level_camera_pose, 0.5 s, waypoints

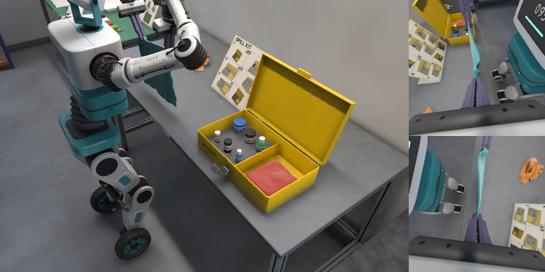R -157 657 1304, -14 97 20, 83 0 56, 3. L -298 679 1507, 35 79 -51, -83 0 -56, 4. Base. Camera 994, -1 65 76, 100 1 0
R461664576486597520583500556003 L425670627535579449417500444004 B500500500

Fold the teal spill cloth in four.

R461664576486597520582500557001 L426670627535579449417500444000
